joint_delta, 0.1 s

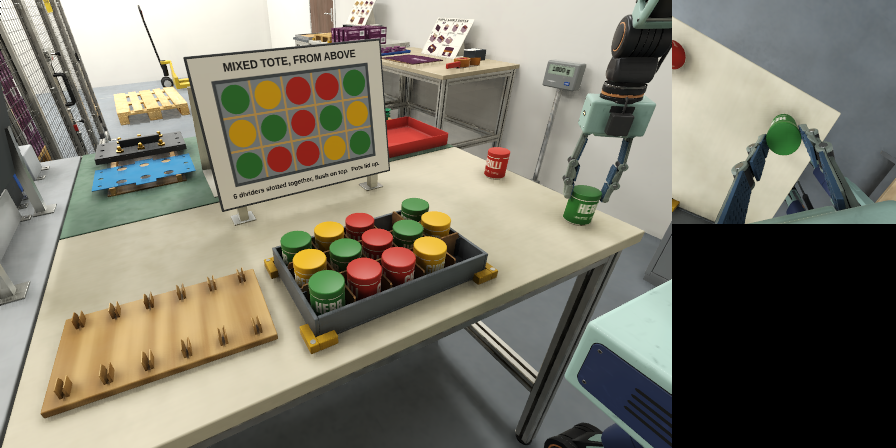R joints 36 32 -5 111 4 37 3, 383 -293 76, 0 -1 -100, -71 -70 0, 53. Torso joints 375. Base. Camera -17 454 436, 77 -35 -53, -43 -90 -4

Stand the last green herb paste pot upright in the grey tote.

R498480498499498520501490 B500500500
